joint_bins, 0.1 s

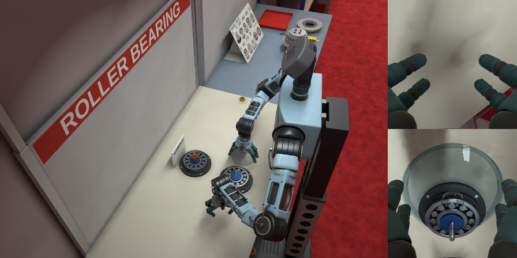R joints 26 32 -75 123 34 -97 -91, 257 -62 96, 0 -1 -100, -99 16 0, 112, tips 19 -68 130, 19 69 129, -19 69 129, -19 -68 130. L joints -1 63 -37 123 46 -77 69, 306 275 75, 0 0 -100, -93 -37 0, 59, tips 19 38 120, 19 -38 120, -19 -38 120, -19 38 120. Torso joints 883. Base. Camera 146 1085 1499, 21 -66 -72, -97 -25 -5

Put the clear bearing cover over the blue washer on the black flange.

132 114 128 119 129 122 130 242 128 128 128 128 128 128 128 128 128 128 128 128 124 138 132 123 137 137 121 137 128 128 128 128 128 128 128 128 128 128 128 128 128 128 128 128
